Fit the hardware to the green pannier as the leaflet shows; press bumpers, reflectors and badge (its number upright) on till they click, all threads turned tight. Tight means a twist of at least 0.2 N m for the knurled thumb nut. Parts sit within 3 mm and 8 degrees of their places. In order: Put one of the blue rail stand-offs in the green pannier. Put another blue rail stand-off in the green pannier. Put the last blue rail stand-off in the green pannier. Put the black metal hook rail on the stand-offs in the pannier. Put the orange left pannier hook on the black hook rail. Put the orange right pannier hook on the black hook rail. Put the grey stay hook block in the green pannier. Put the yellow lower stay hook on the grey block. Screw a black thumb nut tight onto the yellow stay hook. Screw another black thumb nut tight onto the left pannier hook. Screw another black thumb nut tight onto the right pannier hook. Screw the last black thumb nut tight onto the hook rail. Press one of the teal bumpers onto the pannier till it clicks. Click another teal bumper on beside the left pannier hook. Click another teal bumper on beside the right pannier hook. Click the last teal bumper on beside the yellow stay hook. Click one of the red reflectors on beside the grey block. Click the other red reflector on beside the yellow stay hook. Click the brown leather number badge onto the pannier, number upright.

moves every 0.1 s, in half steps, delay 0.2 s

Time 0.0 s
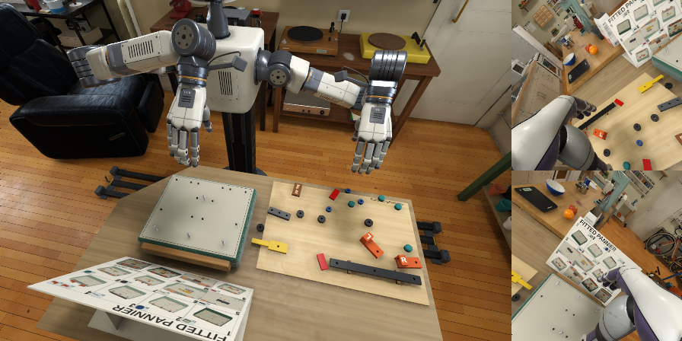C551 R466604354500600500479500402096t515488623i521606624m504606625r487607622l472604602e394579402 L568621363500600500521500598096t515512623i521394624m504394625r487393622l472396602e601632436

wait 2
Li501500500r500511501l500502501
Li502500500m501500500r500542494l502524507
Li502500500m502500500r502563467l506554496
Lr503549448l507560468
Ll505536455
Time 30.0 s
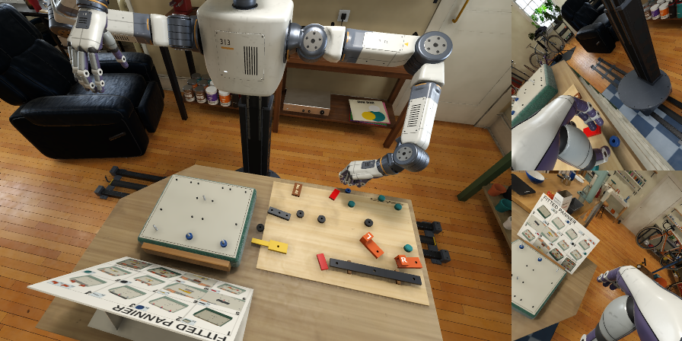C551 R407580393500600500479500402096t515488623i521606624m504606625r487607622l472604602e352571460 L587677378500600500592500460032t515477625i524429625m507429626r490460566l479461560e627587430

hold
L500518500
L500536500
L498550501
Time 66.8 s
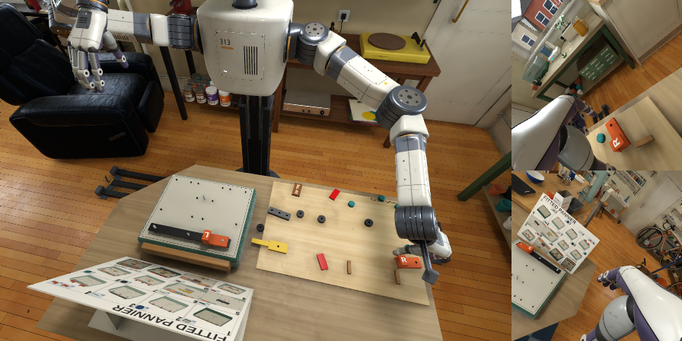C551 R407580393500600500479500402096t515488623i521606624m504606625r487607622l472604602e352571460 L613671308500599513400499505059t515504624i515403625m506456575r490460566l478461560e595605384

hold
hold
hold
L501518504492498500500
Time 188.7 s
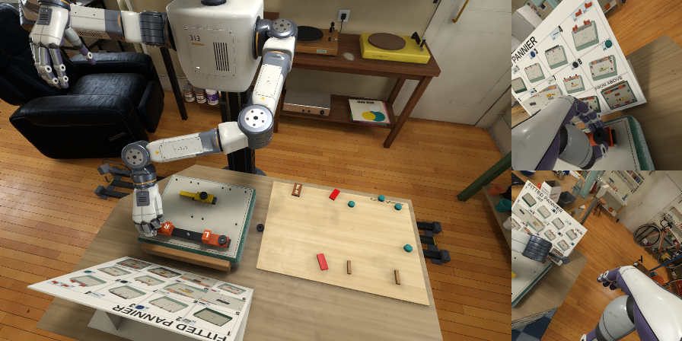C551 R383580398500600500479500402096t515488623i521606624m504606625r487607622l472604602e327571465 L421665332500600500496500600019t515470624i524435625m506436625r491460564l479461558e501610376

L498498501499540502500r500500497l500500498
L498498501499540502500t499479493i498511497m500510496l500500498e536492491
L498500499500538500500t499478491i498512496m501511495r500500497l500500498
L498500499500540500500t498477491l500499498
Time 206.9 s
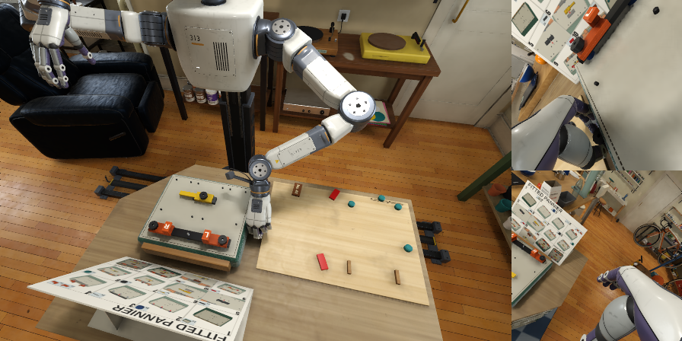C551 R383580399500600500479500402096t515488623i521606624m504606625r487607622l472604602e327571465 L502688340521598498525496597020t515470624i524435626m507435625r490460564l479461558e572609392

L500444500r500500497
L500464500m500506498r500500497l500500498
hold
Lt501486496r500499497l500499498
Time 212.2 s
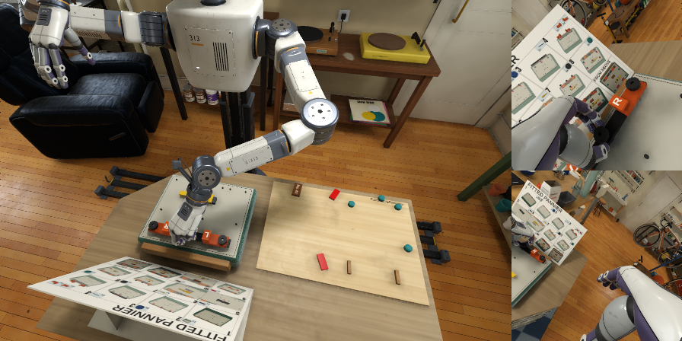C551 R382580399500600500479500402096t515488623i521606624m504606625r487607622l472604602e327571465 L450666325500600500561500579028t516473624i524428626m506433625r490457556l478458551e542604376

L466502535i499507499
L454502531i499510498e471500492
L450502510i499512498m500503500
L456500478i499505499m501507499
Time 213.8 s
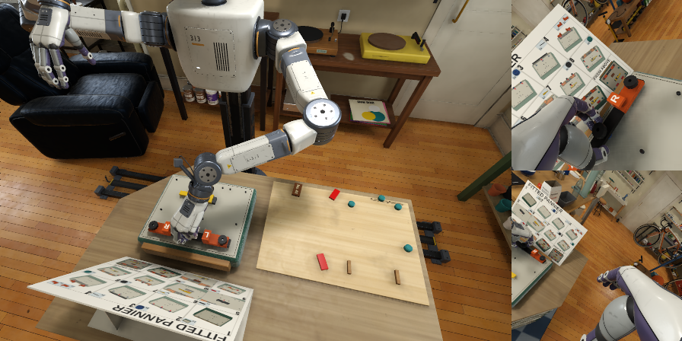C551 R383580398500600500479500402096t515488623i521606624m504606625r487607622l472604602e327571465 L447666329500600499560501580033t514475624i524429626m505425626r490458563l479460557e540604375

L489500456i500499500r500501501l500501501
L519500459m501500500r500501501
L541500463m500499500r500501501l501500501
L550500468r500501501
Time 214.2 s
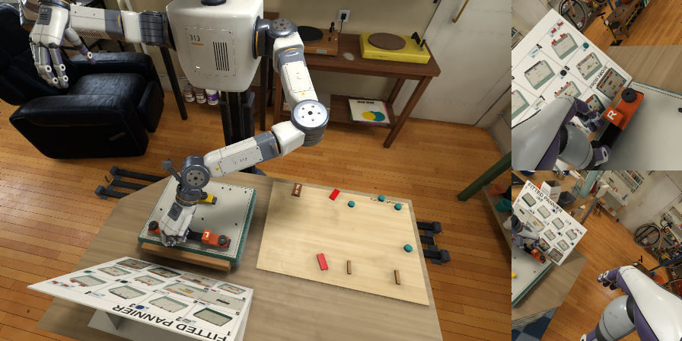C551 R382580399500600500479500402096t515488623i521606624m504606625r487607622l472604602e327571465 L443666324500600500561500579032t520478625i524431626m506431625r490459564l478461558e535605374

L554502491r500500501e542490507
L546502522t490489498
L512502542t497496499
L479500542t500499500
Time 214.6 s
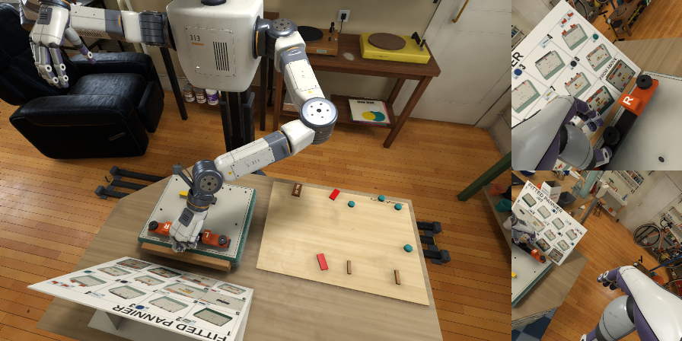C551 R383580399500600500479500402096t515488623i521606624m504606625r487607622l472604602e327571465 L451666322500600500560500580032t515477625i524431626m506431625r490460565l479461559e539604375

L456498540t502501501
L449500536i501507499
L451502506t501501500i500509498
L459502475i500503499m501507498
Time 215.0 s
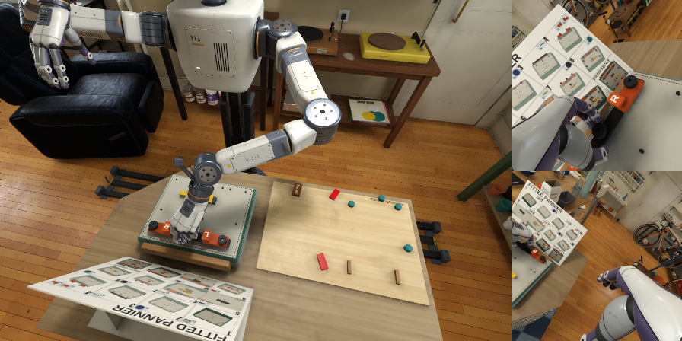C551 R383580398500600500479500402096t515488623i521606624m504606625r487607622l472604602e327571465 L447666329500600499560501580033t515475625i524429626m506425627r490460565l479461559e540605375

L490500458i500499500
L521500460m500501500
L541500463
L547500465m500499500e524490502
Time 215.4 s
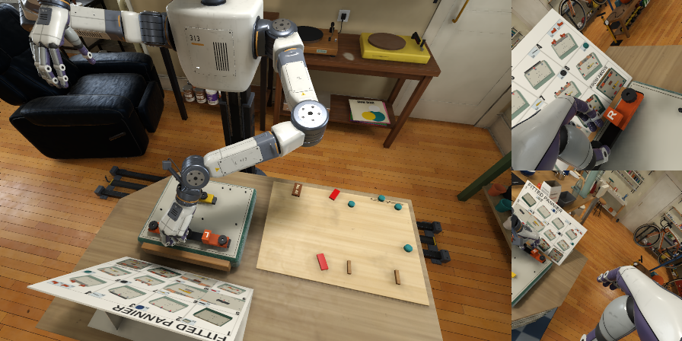C551 R382580399500600500479500402096t515488623i521606624m504606625r487607622l472604602e327571465 L443666324500600500561500579032t520478625i524431625m507431625r490460565l479461559e535605374

L537502470t491494499
L518502480t490489498
Lt496495499
Lt500499500r500500501
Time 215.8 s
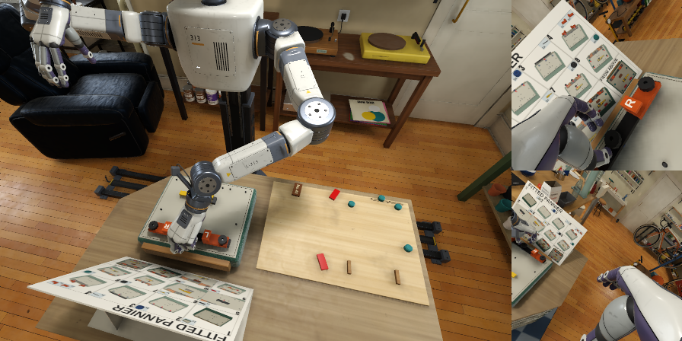C551 R383580398500600500479500402096t515488623i521606624m504606625r487607622l472604602e327571465 L450666319500600500560500580030t515476624i524431625m506431625r490460565l479461559e538604375

hold
Lt502501500
Lt501501500
L502500499
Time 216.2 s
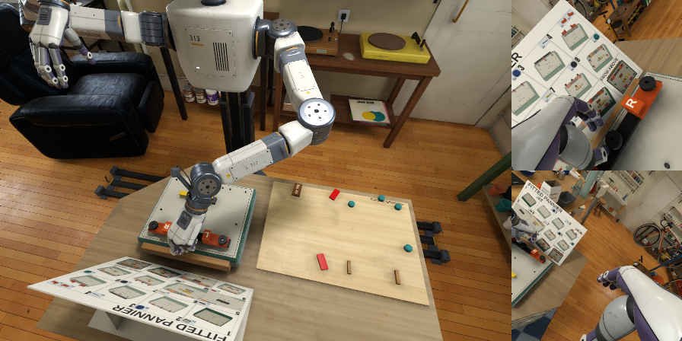C551 R383580399500600500479500402096t515488623i521606624m504606625r487607622l472604602e327571465 L449666320500600500560500580029t515475624i524431625m506430625r490460566l479461559e538604375

hold
hold
hold
hold
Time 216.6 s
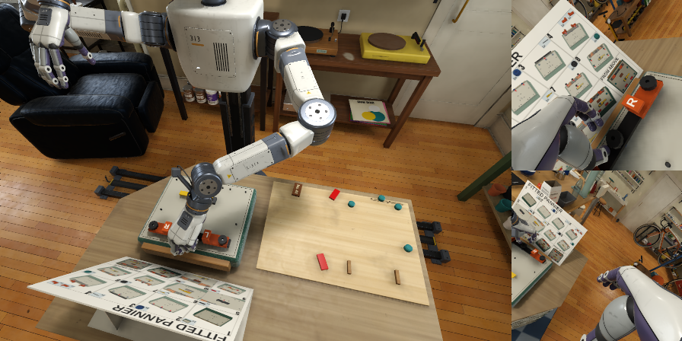C551 R383580399500600500479500402096t515488623i521606624m504606625r487607622l472604602e327571465 L449666319500600500560500580030t515476624i524431625m506430625r490460566l479461559e538604375

hold
L517502523
L528502544
L512500551
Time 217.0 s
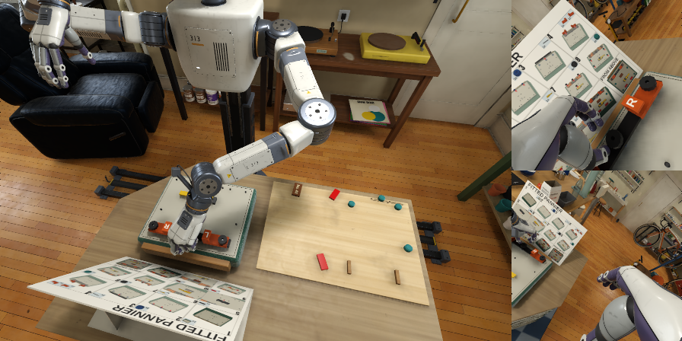C551 R383580398500600500479500402096t515488623i521606624m504606625r487607622l472604602e327571465 L450666321500600500561500580030t515476624i524430625m506430625r490460566l479461559e540604375

L481500541
L457502538i500505499
L449502536i500510499
L450502510i500510499
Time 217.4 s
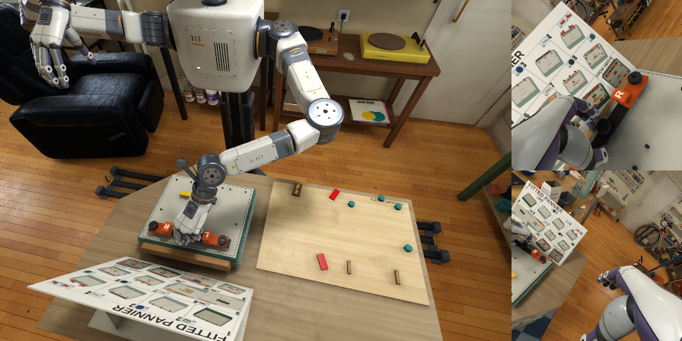C551 R383580398500600500479500402096t515488623i521606624m504606625r487607622l472604602e327571465 L450666328500600499560501580035t515476624i524424626m506428626r490460566l479461559e542605376

L457502476i500504500m500508499e449496489
L488498458i500499500
L519500458m500501500
L541502463m500499500
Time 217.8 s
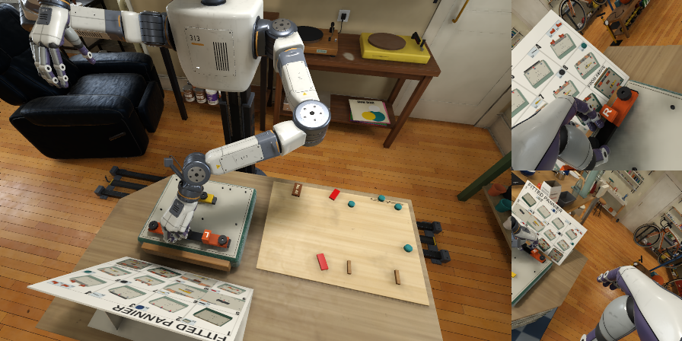C551 R383580399500600500479500402096t515488623i521606624m504606625r487607622l472604602e327571465 L442666326500600500560500580029t515476624i524433625m506432625r490460566l479461559e534605374

L550500468t495498500
L553502493t491495500
L546502522t490490499
L512504542t497496499
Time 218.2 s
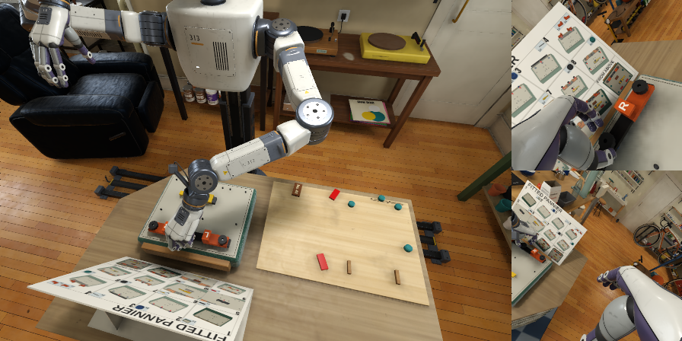C551 R383580399500600500479500402096t515488623i521606624m504606625r487607622l472604602e327571465 L450666322500600500560500580032t516478625i524431625m506431625r490460566l479461559e540604375

L479500540t500499500
L456500540t502501500
L449500538i501508499e467500491
L450500510i500509499
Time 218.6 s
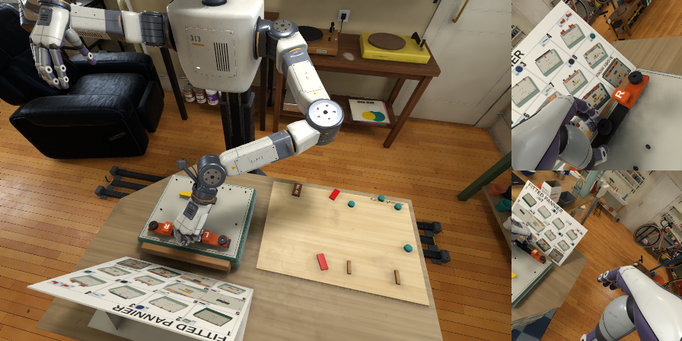C551 R383580398500600500479500402096t515488623i521606624m504606625r487607622l472604602e327571465 L451666327500600499560501580033t514475624i523423626m506431625r490460566l479461559e543605376

L459500477i500503500m501508499
L488500458i500499500
L519500459m500501500
L541500463m500499500
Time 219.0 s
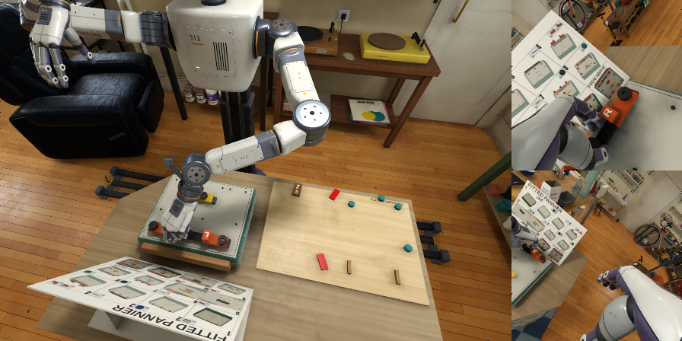C551 R383580399500600500479500402096t515488623i521606624m504606625r487607622l472604602e327571465 L442666327500600500560500580028t515475624i524432625m506431625r490460566l479461559e535605374

L550500468t495498500
L556502492t491496500
L546502522t490491499
L512504542t497496499e529498508
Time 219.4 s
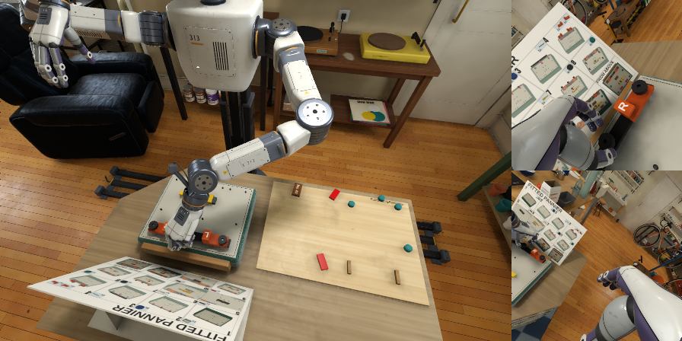C551 R383580399500600500479500402096t515488623i521606624m504606625r487607622l472604602e327571465 L450666322500600500560500580033t516479625i524431625m506431625r490460566l479461559e540605375

L479500540t500499500e498498499
L456498540i500504500e475502493
L449500538t501501500i500508499e465502491
L450502510i500510499e459504491
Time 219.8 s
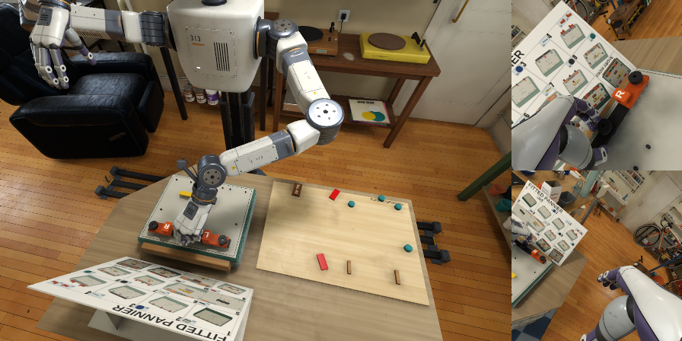C551 R383580398500600500479500402096t515488623i521606624m504606625r487607622l472604602e327571465 L450666328500600499560501580034t514475624i524424626m506427626r490460566l479461559e542605376

L459502477i500503500m500508498e449500489
L488500458i500499500
L521500458m500501500
L541500463m500499500
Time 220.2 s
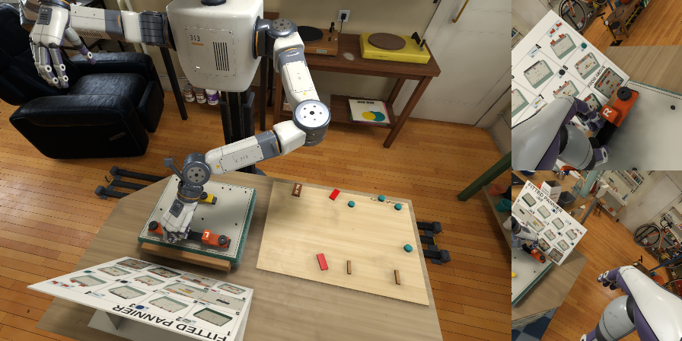C551 R383580399500600500479500402096t515488623i521606624m504606625r487607622l472604602e327571465 L442666326500600500560500580029t515476624i524432625m506432625r490460566l479461559e534605374

L550500468
L553500493t491494499m500499500
L544502522t491490499
L510502542t498497499
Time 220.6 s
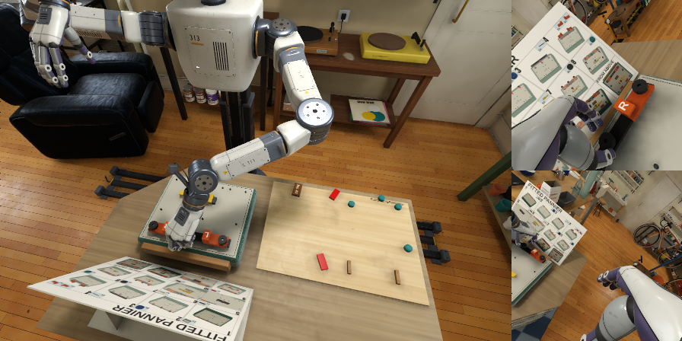C551 R383580399500600500479500402096t515488623i521606624m504606625r487607622l472604602e327571465 L450666322500600500560500580032t516478625i524431625m506431625r490460566l479461559e540604375

L479498542t501500500
L456498540
L449500538i501508499
L452500508i500509499e456496488
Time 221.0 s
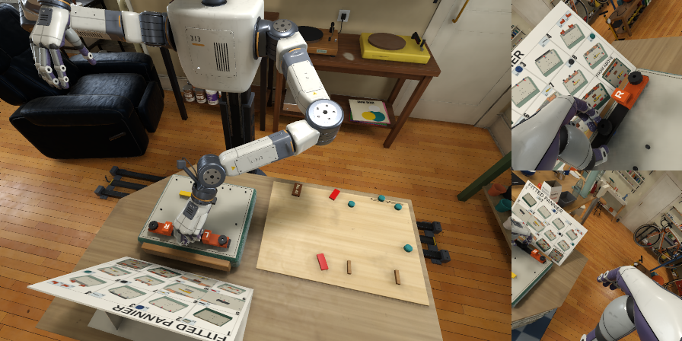C551 R383580398500600500479500402096t515488623i521606624m504606625r487607622l472604602e327571465 L449666328500600499560501580034t515475624i524424626m506427626r490460566l479461559e542605376

L459502477i500503500m501508499
L489498456i500500501
L519502459i500498500m500501500
L541500463i500499500m500499500
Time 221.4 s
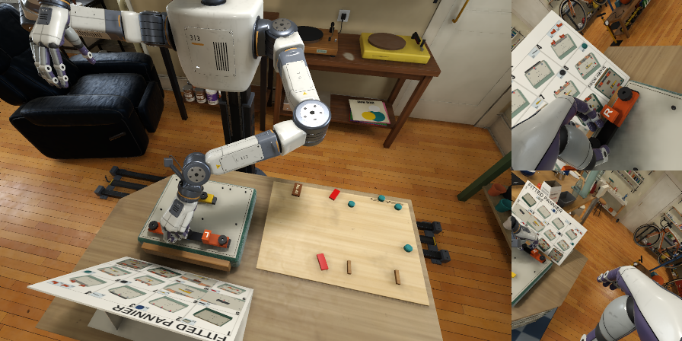C551 R383580399500600500479500402096t515488623i521606624m504606625r487607622l472604602e327571465 L442666326500600500561500580029t515476624i524432626m506432625r490460566l479461559e534605374

L547500465t495498500
L539502471
Lt490490499
L502502494
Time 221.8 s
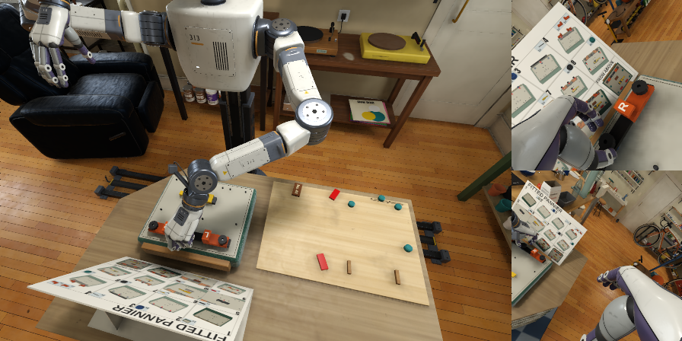C551 R382580399500600500479500402096t515488623i521606624m504606625r487607622l472604602e327571465 L448666321500600500560500580037t519483625i524431626m506431625r490460566l479461559e537605375

Lt500499500
hold
L499498502
L503502503t501501500
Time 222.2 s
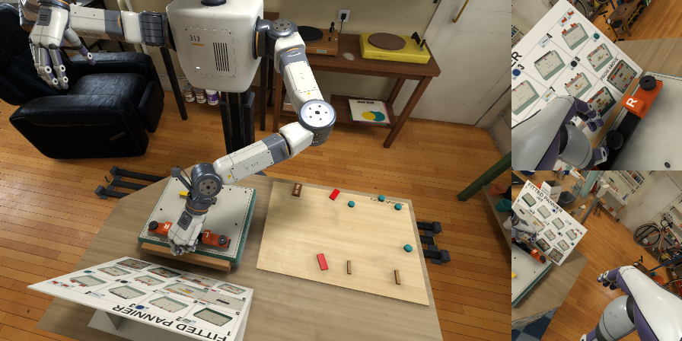C551 R382580399500600500479500402096t515488623i521606624m504606625r487607622l472604602e327571465 L449666320500600500560500580029t514475625i524431626m506431625r490460566l479461559e538605375

L517502521
L526502542
L508500550
L481500542
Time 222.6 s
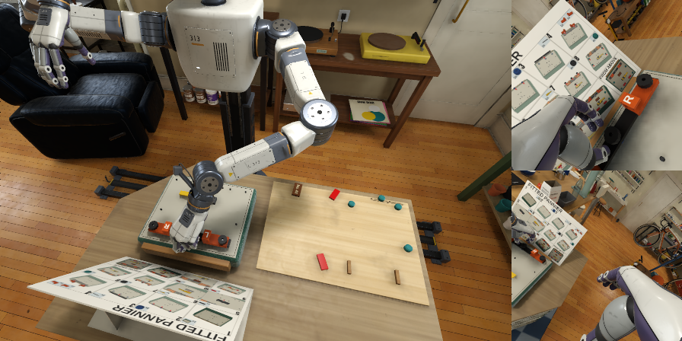C551 R383580398500600500479500402096t515488623i521606624m504606625r487607622l472604602e327571465 L452667323500600500560500580030t515476625i524431626m506431625r490460566l479461559e542605376

L456502540e475500493
L449502536i500511499
L450502510i500510498
L459502477i500503499m500508498
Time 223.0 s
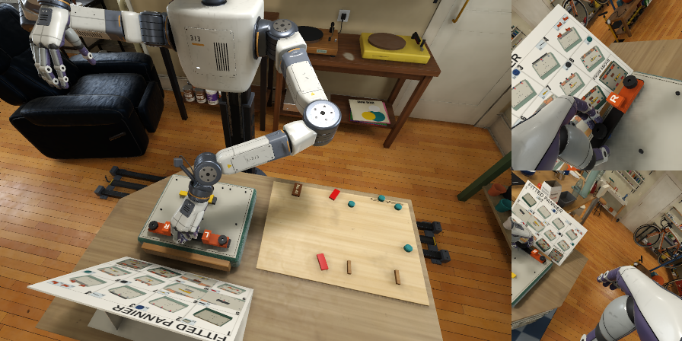C551 R383580398500600500479500402096t515488623i521606624m504606625r487607622l472604602e327571465 L448666329500600499560501580035t515476625i524427626m506425627r490460566l479461559e542605376

L489498456i500499500m500503499
L519500458i500497501
L541500463m500499501
L549500470i500499500
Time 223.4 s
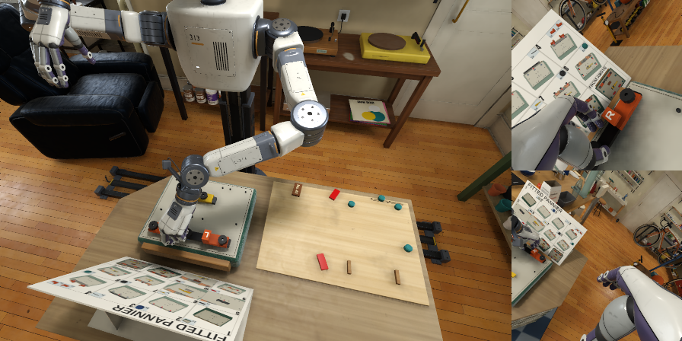C551 R382580399500600500479500402096t515488623i521606624m504606625r487607622l472604602e327571465 L443667325500600500561500580031t519478625i524432625m506431625r490460566l479461559e535605374

L553502493t491495499
L546502522t490491499e551492511
L512502542t497496499
L481498541t500499500
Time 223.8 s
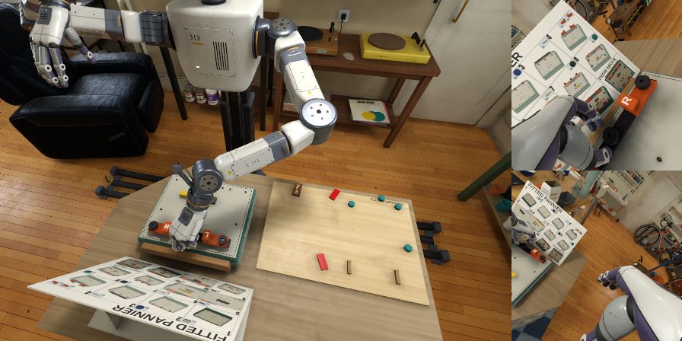C551 R383580398500600500479500402096t515488623i521606624m504606625r487607622l472604602e327571465 L452667324500600500560500580030t515476624i524431625m506430626r490460566l479461559e542605376

L458500541t501501500
L449500538i500509499
L450502510i500510498m501504498
L457502476i500503499m501508497
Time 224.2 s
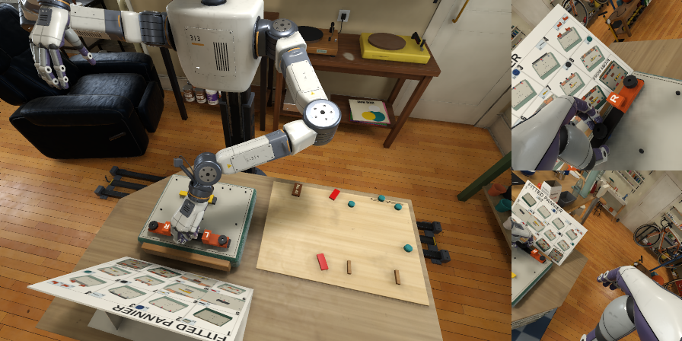C551 R383580398500600500479500402096t515488623i521606624m504606625r487607622l472604602e327571465 L447666330500600499560500580034t515475624i524429626m506424627r490460566l479461559e540605375

L489498456i500499500m500503499
L519500459
L540500465
L549500470e530492504
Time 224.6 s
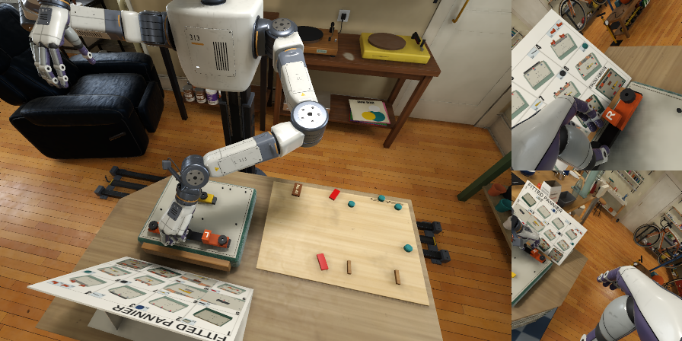C551 R382580399500600500479500402096t515488623i521606624m504606625r487607622l472604602e327570465 L443666325500600500561500580031t519477625i524431625m506431625r490460566l479461559e535606374

L555502494m500499500e544490507
L551502520t490492499
L512504540t495495499
L479502540t499499500
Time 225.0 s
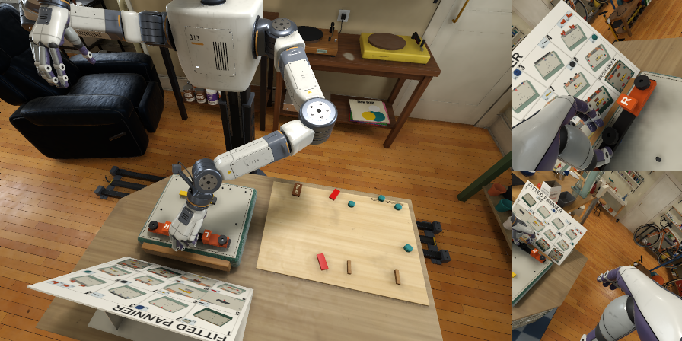C551 R383580398500600500479500402096t515488623i521606624m504606625r487607622l472604602e327571465 L452666324500600500560500580031t515476624i524431625m506431625r490460566l479461559e542604376

L456500542i500504500
L446500540t501501500i501508499
L447500513i500510499m501502500
L451500481t501500500m501507499
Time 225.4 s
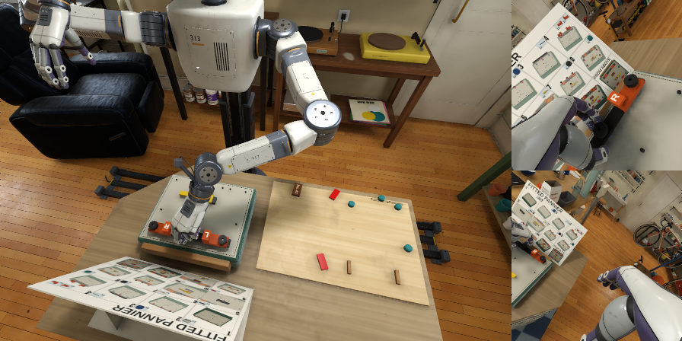C551 R383580398500600500479500402096t515488623i521606624m504606625r487607622l472604602e327571465 L449666328500600499559501581035t514475624i524424626m505427626r490460566l479461559e542605376

L486498457i500501500m500504499
L519500459i500498500m500501500
L543502464e522492502
L545500469t496499500m500499500e526490503
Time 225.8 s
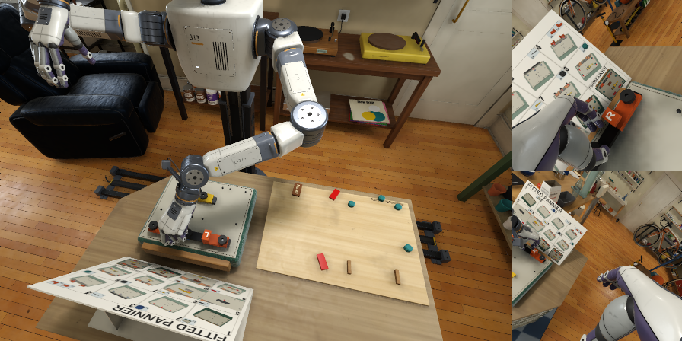C551 R382580399500600500479500402096t515488623i521606624m504606625r487607622l472604602e327570465 L443666325500600500561500579030t519477625i524432625m506431625r490460566l479461559e534606374

L530502495t491497500e524496504
L513502522t486494499e520496503
L499502527t488492498e512502503
Lt496497499e504500501
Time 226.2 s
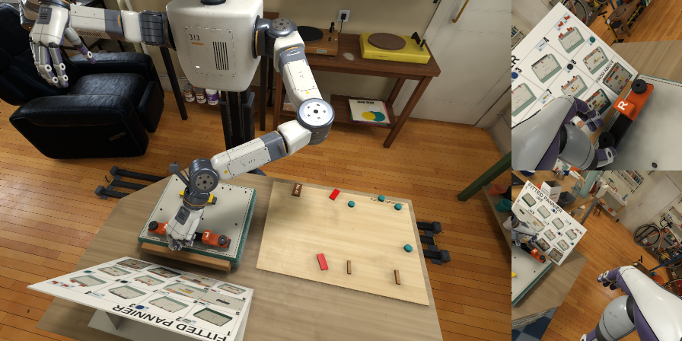C551 R383580399500600500479500402096t515488623i521606624m504606625r487607622l472604602e327571465 L448666324500600500560500580032t516477625i524431625m506430625r490460566l479461559e539605375

L498500506t501500500
hold
hold
hold
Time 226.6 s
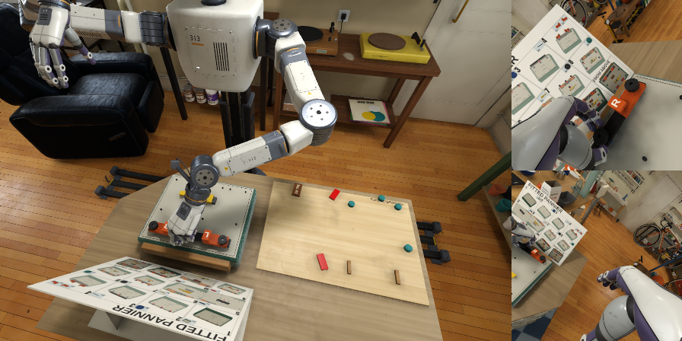C551 R383580399500600500479500402096t515488623i521606624m504606625r487607622l472604602e327571465 L447666326500600500560500580029t514475624i524431625m506430625r490460566l479461559e539605375

hold
L501502498
hold
hold
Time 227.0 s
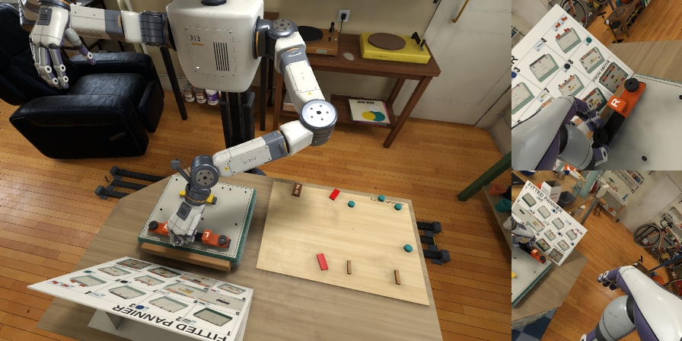C551 R383580398500600500479500402096t515488623i521606624m504606625r487607622l472604602e327571465 L448667326500600500560500580029t515475624i524431625m506430625r490460566l479461559e539605375

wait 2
L501500498500498500500t500496500i500504500m500504500
hold
Li500504500m500504500
Lt500501500i500504500m500505500
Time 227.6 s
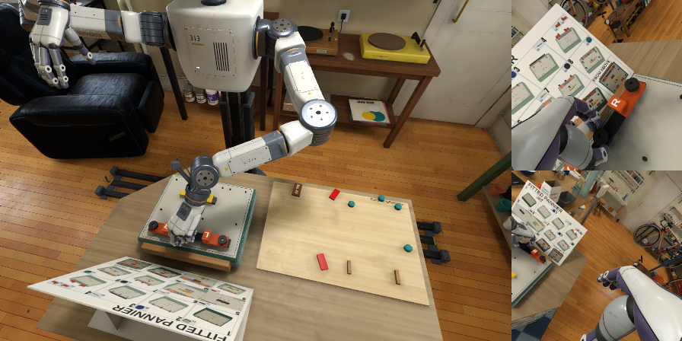C551 R383580399500600500479500402096t515488623i521606624m504606625r487607622l472604602e327571465 L448667326500600500560500580025t515473624i524433625m506433625r490460566l479461559e539605375

L500500500500502500500t501495499i500502499m500502499r500500499
L500500500500506500500t502481495i499508498m500507497r500500497l500500498
L500500500500516500500t504470488i498513495m500512494
L500500500500528500500t504469487i498514495m499513494r500500497l501500497
